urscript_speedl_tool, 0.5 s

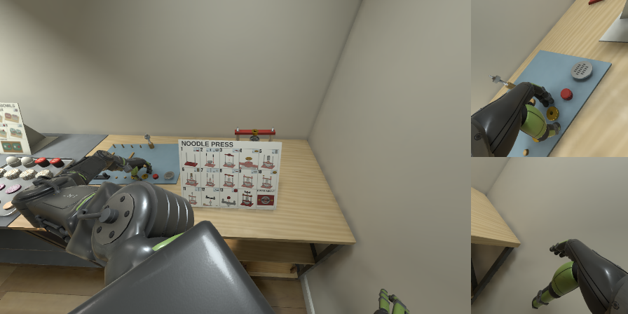R 357 573 28, 46 81 36, 64 -59 50, 96, tips 15 -12 123, 21 106 124, 4 106 125, -13 107 122, -28 104 102. L -470 620 533, 0 100 0, -37 0 -93, 42, tips 15 -19 124, 24 -75 125, 6 -75 125, -10 -41 66, -22 -39 59. Base. Head 51 43. Camera 646, 0 68 74, 100 0 0

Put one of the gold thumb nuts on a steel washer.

speedl(in_tool([0.000, 0.000, 0.000, 0.00, 0.00, 0.00]), a=5) # right
rq_move(0) # right
set_thumb([0.000, 0.000, 0.000]) # right
set_index([0.000, 0.000, 0.000]) # right
set_middle([0.000, 0.000, 0.000]) # right
set_ring([0.000, 0.000, 0.000]) # right
set_little([0.000, 0.000, 0.000]) # right
speedl(in_tool([0.000, 0.000, 0.000, 0.00, 0.00, 0.00]), a=5) # left
rq_move(197) # left
set_thumb([0.000, -0.022, 0.001]) # left
set_index([-0.001, 0.018, -0.001]) # left
set_middle([0.000, 0.016, -0.001]) # left
set_ring([0.000, 0.000, -0.003]) # left
set_little([0.000, 0.000, 0.000]) # left
set_base([0.000, 0.000, 0.000])
set_head([0.00, 0.00])
